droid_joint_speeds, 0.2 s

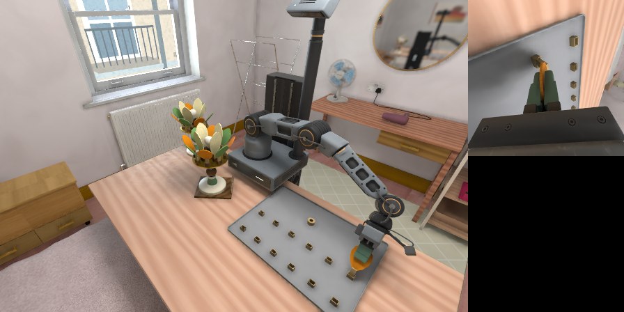R joints -83 72 47 -43 64 14, 252 617 887, 62 0 -78, 78 -1 62, 2. Torso joints 533. Base. Camera 859 657 1573, -58 -61 -54, -72 70 -1

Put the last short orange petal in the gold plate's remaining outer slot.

[-0.01, -0.20, 0.10, 0.03, 0.08, -0.07, 0.97, 0.000, 0.000, 0.000, 0.00]
